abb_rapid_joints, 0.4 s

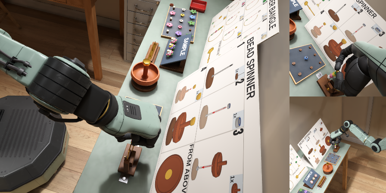R joints 39 35 68 27 -77 -46, 666 -350 104, 0 0 -100, 99 12 0, 0, tips 17 46 129, 29 66 131, 8 54 84, -13 50 75. Torso joints 692. Camera 641 -599 598, 9 60 -80, 100 -4 8
MoveAbsJ [39.5,34.7,68.3,26.6,-76.9,-46.4], vmax, fine, tool0;
g_MoveTo 0.0;
Set_thumb [16.8,45.9,128.7];
Set_index [29.2,65.5,131.1];
Set_middle [8.3,53.6,83.8];
Set_ring [-13.5,49.6,74.9];
Set_torso [691.8];

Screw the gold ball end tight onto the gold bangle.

MoveAbsJ [39.4,34.6,68.3,26.5,-76.9,-46.4], vmax, fine, tool0;
Set_thumb [24.0,46.6,126.9];
Set_index [25.0,64.5,129.1];
Set_middle [8.3,53.5,83.9];
Set_ring [-13.4,49.6,74.6];
